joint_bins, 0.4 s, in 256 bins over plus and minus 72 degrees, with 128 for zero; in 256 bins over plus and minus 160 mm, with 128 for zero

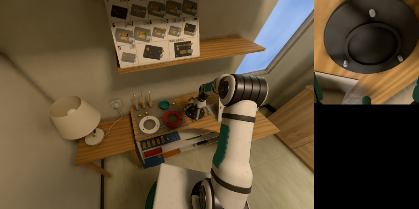R joints 0 42 94 0 36 -1, 674 0 68, 14 0 -99, 99 1 14, 158, tips 0 -106 135, 97 -31 138, 60 83 138, -60 83 138, -97 -31 138. Torso joints 674. Camera 20 203 817, 64 13 -75, 20 -98 0

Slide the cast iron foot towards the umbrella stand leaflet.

128 141 108 128 144 128 255 128 126 127 133 127 126 131 132 125 125 132 125 123 127 126 128
